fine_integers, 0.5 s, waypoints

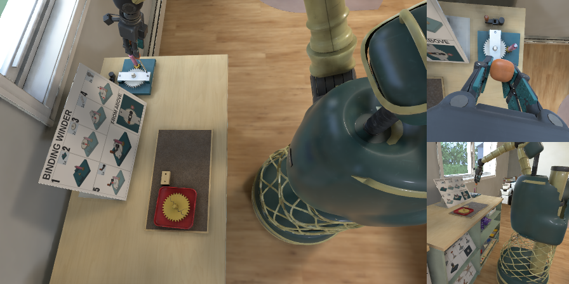R 758 -387 972, 30 -10 -95, -28 -96 1, 31. Base. Camera 395 270 1668, 8 -37 -93, -100 -2 -8
75806,-38701,97173,30168,-4284,4794,3103,0,0,0

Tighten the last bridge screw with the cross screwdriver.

77440,-39139,99253,31018,3389,4947,2275,3,4,4
